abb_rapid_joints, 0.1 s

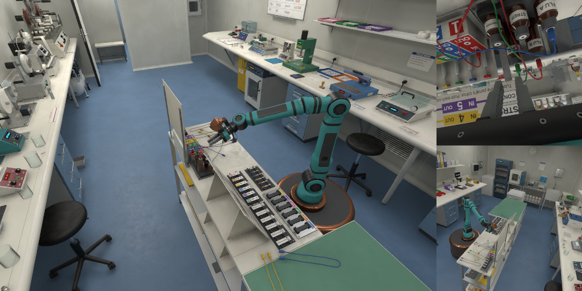R joints 24 -4 112 62 24 -72, 754 -224 164, 88 0 -47, 0 100 1, 20. Camera 1104 882 981, -28 -76 -59, -94 35 -1
MoveAbsJ [24.3,-3.7,112.1,62.3,24.1,-71.6], vmax, fine, tool0;
g_MoveTo 20.4;

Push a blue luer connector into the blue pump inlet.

MoveAbsJ [25.1,-5.3,109.3,31.4,31.3,-40.5], vmax, fine, tool0;
